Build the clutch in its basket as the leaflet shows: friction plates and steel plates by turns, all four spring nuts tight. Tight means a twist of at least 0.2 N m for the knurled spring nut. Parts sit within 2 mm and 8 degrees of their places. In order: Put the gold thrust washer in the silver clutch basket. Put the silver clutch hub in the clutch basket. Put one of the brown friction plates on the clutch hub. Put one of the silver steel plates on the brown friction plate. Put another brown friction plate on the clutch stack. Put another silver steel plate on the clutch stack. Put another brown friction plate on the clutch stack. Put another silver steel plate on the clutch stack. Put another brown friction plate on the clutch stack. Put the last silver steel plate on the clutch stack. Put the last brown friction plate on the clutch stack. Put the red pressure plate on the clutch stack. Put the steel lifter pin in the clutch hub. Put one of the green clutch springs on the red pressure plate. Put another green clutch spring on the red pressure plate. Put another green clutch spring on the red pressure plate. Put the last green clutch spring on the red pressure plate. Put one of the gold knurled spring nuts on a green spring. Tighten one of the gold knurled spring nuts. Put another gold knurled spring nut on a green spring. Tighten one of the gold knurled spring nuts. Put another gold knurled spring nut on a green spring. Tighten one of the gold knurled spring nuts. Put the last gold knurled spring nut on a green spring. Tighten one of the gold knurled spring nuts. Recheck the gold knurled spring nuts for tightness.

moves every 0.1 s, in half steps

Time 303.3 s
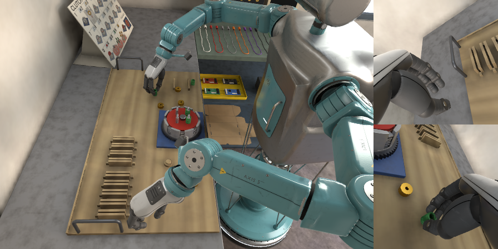C546 R482663453500600501433500426010t515535624i524561626m506559626e541610529 L491645312500600500589500546021t515471625i523436626m507435626e579587291

R518440468e488470492
R523430456e483464485
R530426448e480464478
R533426442e477466472
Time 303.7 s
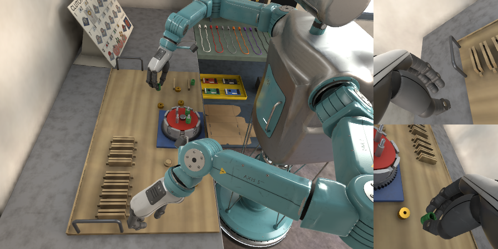C546 R487649444500600501433500426010t515535624i524561626m506559626e538603526 L491645312500600500589500546021t515471625i523436626m507435626e579587291

R535434438e476468468
R537448434e475472459
R541466426e474478454
R544482421
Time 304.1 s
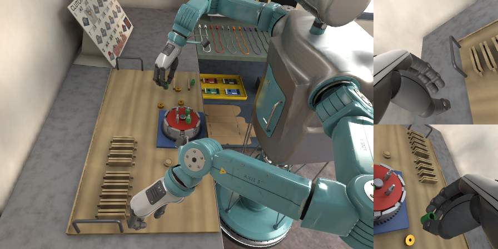C546 R495637430500600501433500426010t515535624i524561626m506559626e532597517 L491645312500600500589500546021t515471625i523436626m507435626e579587291

R544498421
R539506427
R532512444
R519514467
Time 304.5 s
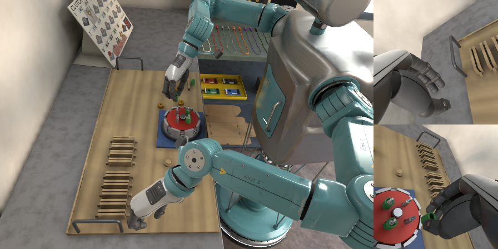C546 R504638415500600501433501426010t515535624i524561626m506559626e527596505 L491646312500600500589500546021t515471625i523436626m507435626e579587291

R510512484
hold
hold
Rt501505499m500496498
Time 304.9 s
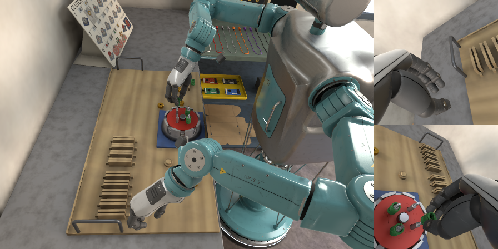C546 R505640413500600501433500426010t515535624i524561626m506559626e527597503 L491645312500600500589500546021t515471625i523436626m507435626e579587291

hold
hold
R500504503497500500500
R500508503496500501500
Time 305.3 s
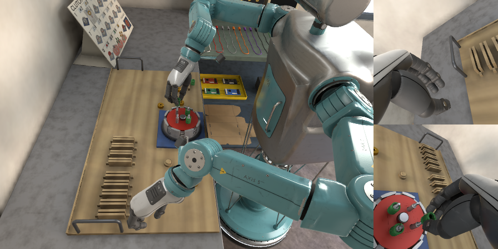C546 R505640413500600500433500426010t516535625i523561625m506559625e527598504 L491645312500600500589500546021t515471625i523436626m507435626e579587291

R500512503496500501500
R501520502
R501526502
R500530500
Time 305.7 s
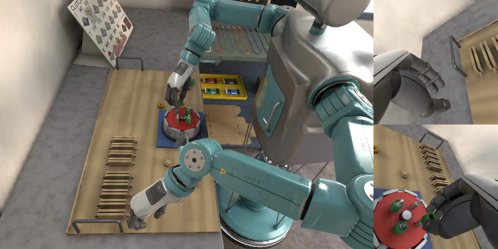C546 R505644413499600498433498426010t516535625i523561625m506559625e527601505 L491645312500600500589500546021t515471625i523436626m507435626e579587291

R500534500
R500530500e501512502
R500524500e501508502
R500514500t500503499i500499499m500499499e501506502
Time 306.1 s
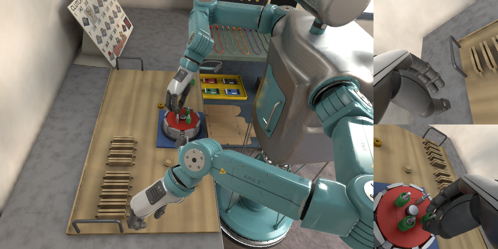C546 R505650413499600498433498426010t516535625i523561625m506559625e527604505 L491645312500600500589500546021t515471625i523436626m507435626e579587291

R500508500t500501500i500499500m500499500e500504500
R500502500t500499500i500501500m500501500
Rt500498500i500502500m500502500
Rt500498500i500503500m500503500
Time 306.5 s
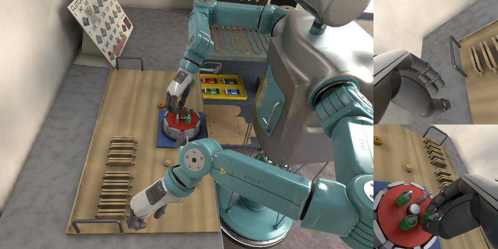C546 R505651413500600498433498426012t515533625i524562626m507560625e527604505 L491646312500600500589500546021t515471625i523436626m507435626e579587291

Rt500497500i500503500m500503500
Rt500495500i500503500m500504500
Rt500497500i500501500
hold
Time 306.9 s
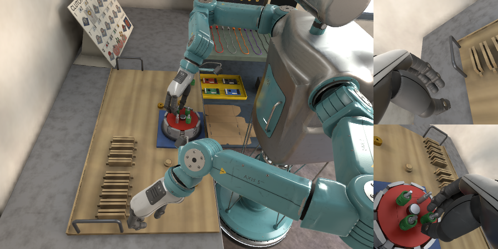C546 R505651413499600498433498426021t515529625i524565625m507565625e527604505 L491645312500600500589500546021t515471625i523436626m507435626e579587291

hold
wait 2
R500492500
R501480502
R502466509500498500500
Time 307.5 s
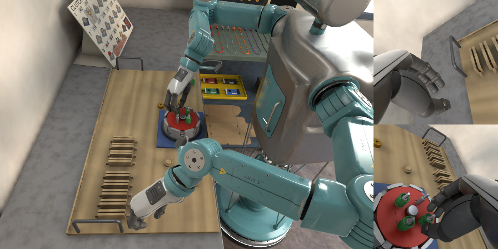C546 R505649413499600498433498426021t515529625i524565625m507565625e527603506 L491646312500600500589500546021t515471625i523436626m507435626e579587291

R504456517500492500500t500498500i500501500m500502500
R509458537500484500500t500495500i500505500m500505500
R514466556500476500500
R519480572500470500500
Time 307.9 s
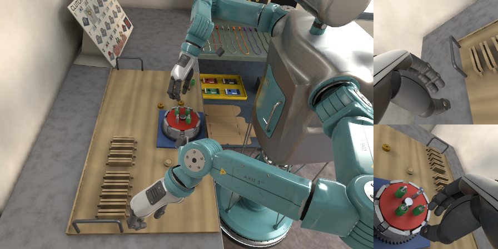C546 R508640423499600498444498417030t515525625i524569625m507569625e531599514 L491646312500600500589500546021t515471625i523436626m507435626e579587291

R521492581500466500500
R523500586502464499500e551500577
R522502588502464499500e555500571
R522502588502464499500
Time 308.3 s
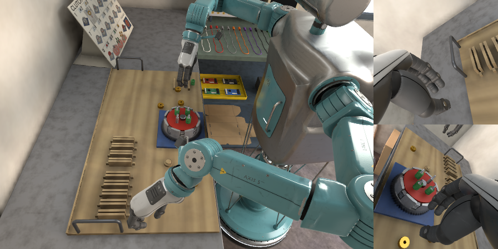C546 R512640439499600498464498407031t515524625i524570625m507570625e541599531 L491645312500600500589500546021t515471625i523436626m507435626e579587291

R522508588502464499500
R522520585502464499500
R522532585502464499500
R521544586502464499500
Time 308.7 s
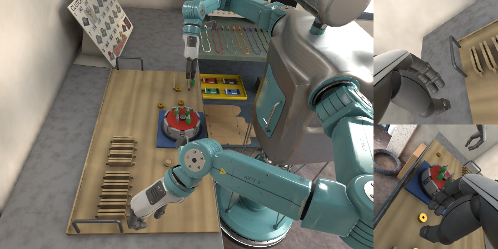C546 R517645459500600498493498400031t515524625i524570625m507570625e554602542 L491646312500600500589500546021t515471625i523436626m507435626e579587291

R521552586502464499500
R520556576503468500500
R516554561503474500500
R511542540502482499500
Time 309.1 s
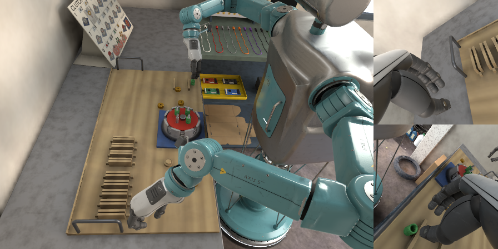C546 R521656474500600499515499401031t515524625i524570625m507570625e564606548 L491645312500600500589500546021t515471625i523436626m507435626e579587291

R505530522502490499500
R503516510
hold
R500500500
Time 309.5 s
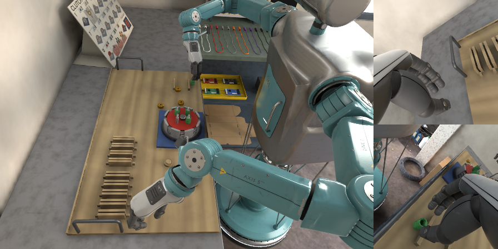C546 R521659476500600500518500402031t515524625i524570625m507570625e565607549 L491645312500600500589500546021t515471625i523436626m507435626e579587291

hold
R499502498
R499508498
R498516501
R498524501e496498498
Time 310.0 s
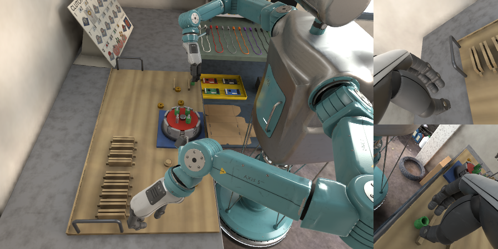C546 R521661476500600500518500402031t515524625i524570625m507570625e565607548 L491646312500600500589500546021t515471625i523436626m507435626e579587291

R498530501501498502500e496502498
R497524500
R500518500500500500500
hold
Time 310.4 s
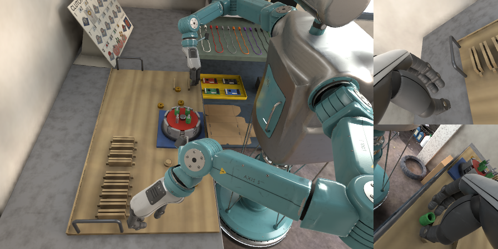C546 R521666476500600500518500402031t515524625i524570625m507570625e564608548 L491645312500600500589500546021t515471625i523436626m507435626e579588291

hold
hold
Rt500508500i500495500m500495500
hold
Rt500508499i500495500m500495500
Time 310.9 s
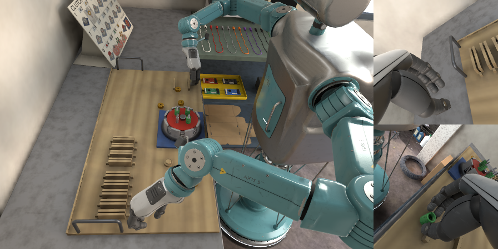C546 R521666476500600500518500402020t515530625i524566626m507566625e564608548 L491645312500600500589500546021t515471625i523436626m507435626e579588291

Rt500506499i500494500m500495500
Rt500505500i500495500m500495500
Ri500494500m500495500
Rt500499500i500499500m500495500
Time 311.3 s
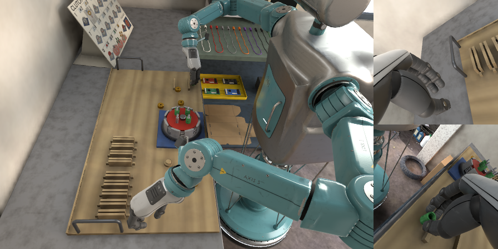C546 R521666476500600500518500402012t515534625i524561626m507560626e564608548 L491645312500600500589500546021t515471625i523436626m507435626e579588291

Rm500495500
Rt500503499i500497499m500499499
Rt501509498i499495499m500499499
Rt501508498m500500499
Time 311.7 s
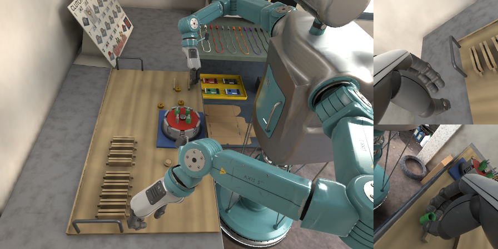C546 R521666476500600500518500402010t515534625i524561626m507559625e564608548 L491645312500600500589500546021t515471625i523436626m507435626e579588291

hold
hold
R499492498m500498499
R498482494500502500500
